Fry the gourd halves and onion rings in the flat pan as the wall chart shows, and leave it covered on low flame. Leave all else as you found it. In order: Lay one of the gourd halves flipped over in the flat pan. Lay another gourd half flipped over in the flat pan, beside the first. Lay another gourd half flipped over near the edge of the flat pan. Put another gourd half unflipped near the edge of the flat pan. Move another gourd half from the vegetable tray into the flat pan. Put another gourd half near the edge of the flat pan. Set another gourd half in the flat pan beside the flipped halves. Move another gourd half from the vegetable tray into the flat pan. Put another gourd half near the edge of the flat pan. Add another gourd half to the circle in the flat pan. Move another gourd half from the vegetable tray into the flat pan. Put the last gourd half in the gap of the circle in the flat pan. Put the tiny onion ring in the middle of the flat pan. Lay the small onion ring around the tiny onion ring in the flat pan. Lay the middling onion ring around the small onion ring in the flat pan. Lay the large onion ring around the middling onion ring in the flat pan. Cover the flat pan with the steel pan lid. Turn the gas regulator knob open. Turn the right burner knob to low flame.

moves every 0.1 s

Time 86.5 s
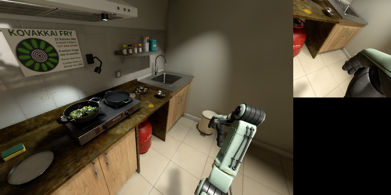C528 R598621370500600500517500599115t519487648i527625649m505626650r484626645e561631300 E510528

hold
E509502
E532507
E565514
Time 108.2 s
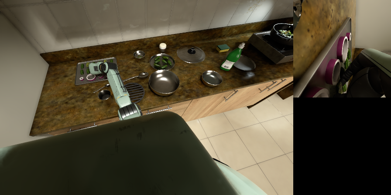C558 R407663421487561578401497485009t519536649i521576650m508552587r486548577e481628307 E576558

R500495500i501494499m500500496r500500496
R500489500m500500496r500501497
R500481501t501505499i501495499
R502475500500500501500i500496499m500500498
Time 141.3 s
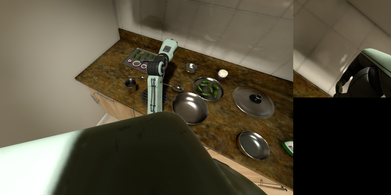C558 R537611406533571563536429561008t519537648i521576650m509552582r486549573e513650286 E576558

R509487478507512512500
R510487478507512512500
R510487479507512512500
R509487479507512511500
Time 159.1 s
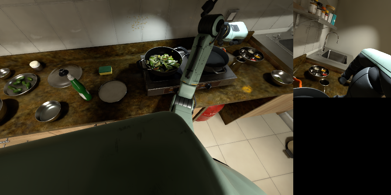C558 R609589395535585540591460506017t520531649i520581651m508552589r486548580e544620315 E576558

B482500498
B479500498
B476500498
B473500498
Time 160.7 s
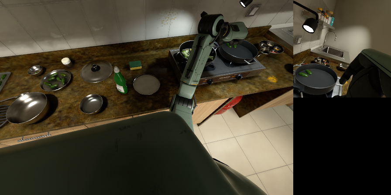C558 R609589395535585540591460506017t520531649i520581651m508552589r486548580e543620315 E576558

B440500495
B439500495
B437501495
B435501495
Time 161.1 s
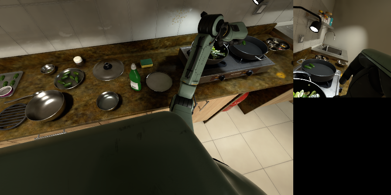C558 R609589395535585540591460505017t520531649i520581651m508552589r486548580e546620316 E576558

B434500497
B434500497
B434500495
B433501494
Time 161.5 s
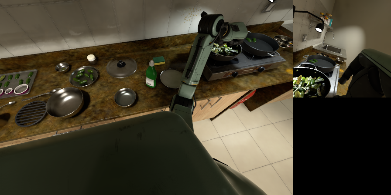C558 R609588395535585540591459506017t520531649i520581651m508552589r486548580e546620316 E576558

B433501494
B432500496
B432500497
B433500495
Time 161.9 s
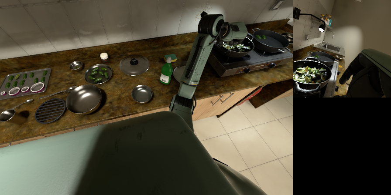C558 R609588395535585540591459505017t520531649i520581651m508552589r486548580e547620316 E576558

B434501494
B434501495
B434500496
B435500497
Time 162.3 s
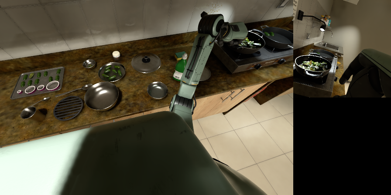C557 R609588395535585540591460506017t520531649i520581651m508552589r486548580e546620316 E576558

B437500495
B439500495
B440500495
B441500495
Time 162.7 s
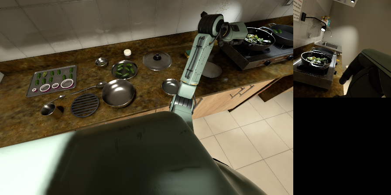C558 R609588395535585540591459505017t520531649i520581651m508552589r486548580e546620316 E576558

B443500495
B445500496
B448500496
B450500496
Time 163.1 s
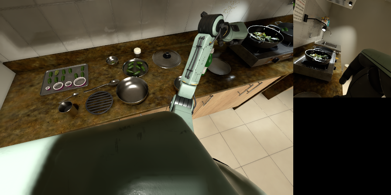C557 R609588395535585540591459505017t520531649i520581651m508552589r486548580e546620316 E576558

B452501496
B454501496
B457500498
B460500499
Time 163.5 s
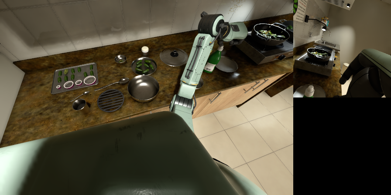C557 R609588395535584540591459505017t520531649i520581651m508552589r486548580e546620316 E576558

B463500498
B466500497
B469500498
B472500498
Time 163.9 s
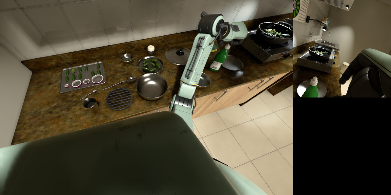C557 R609588395535585540591459505017t520531649i520581651m508552589r486548580e545620316 E576558

B475500498
B478500498
B482500498
B486500499
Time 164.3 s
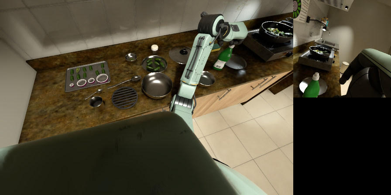C557 R609588395535584540591459505017t520531649i520581651m508552589r486548580e544620315 E576558

B489500499
B492500500
B496500500
hold
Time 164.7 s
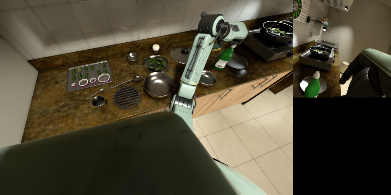C557 R609588395535584540591459505017t520531649i520581651m508552589r486548580e543620315 E576558

hold
hold
B501500504
B502500511
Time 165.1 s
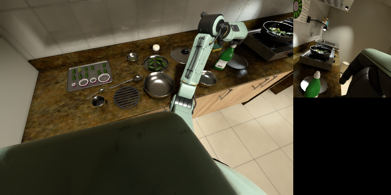C557 R609588395535585540591459505017t520531649i520581651m508552589r486548580e543620315 E576558

B503500519
B505500527
R499500501 B506500535
B507500542
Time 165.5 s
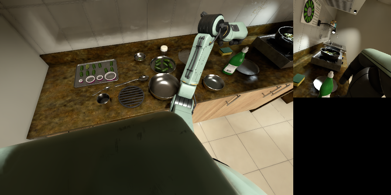C558 R609588396535585540591460506017t520531649i520581651m508552589r486548580e544620314 E576558

B509500547
R499500500 B510500553
B511501558
B511501561
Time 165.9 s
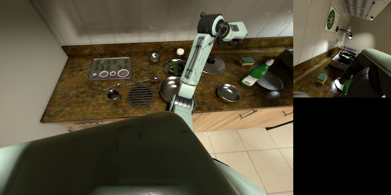C558 R609589396535585540591460506017t520531649i520581651m508552589r486548580e544620314 E576558

R499499501 B512501563
B512501565
B512501566
B512501565
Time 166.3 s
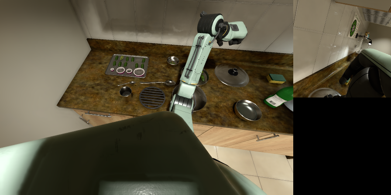C558 R609588396535585540591459505017t520531649i520581651m508552589r486548580e544620314 E576558

B512501564
B511501562
B511501558
B510501553
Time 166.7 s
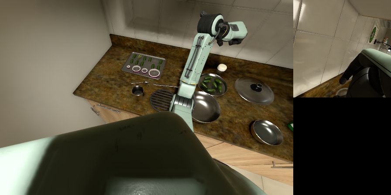C558 R609588396535585540591459505017t520531649i520581651m508552589r486548580e544620314 E576558

R500500499 B509501548
B508501542
R500500499 B507500536
R501500499 B505500529
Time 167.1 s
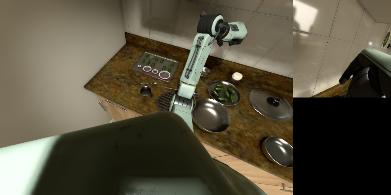C558 R609589396535585540591459505017t520531649i520581651m508552589r486548580e543620315 E576558

B503500522
B502500513
R501499499 B501500505
hold
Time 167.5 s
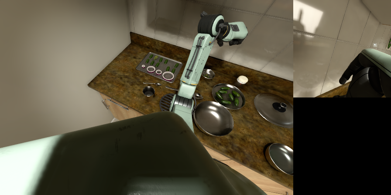C558 R609588395535585540591459505017t520531649i520581651m508552589r486548580e543620315 E576558

R501500499
hold
hold
hold
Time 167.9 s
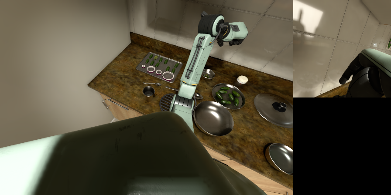C558 R609588395535585540591459505017t520531649i520581651m508552589r486548580e543620315 E576558

hold
R489508509497491496500
R476516519493482493500
R470520524492478491500
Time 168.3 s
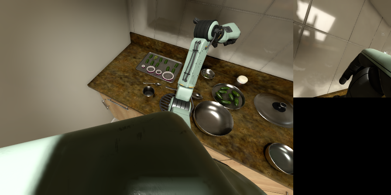C558 R602593401534585540586454524017t520531649i520581651m508552589r486548580e541623313 E576558

R470519524492478491500
R470520523492478491500
R470520523492477490500
R470520523492477490500
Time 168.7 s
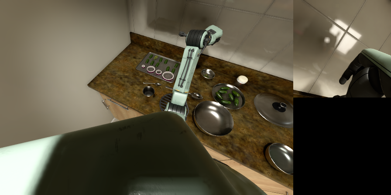C558 R589602411533585540565448556017t520531649i520581651m508552589r486548580e536629310 E576558

R470521523492477491500
R470521523493477491500
R470521523493477490500
R469521522493477490500
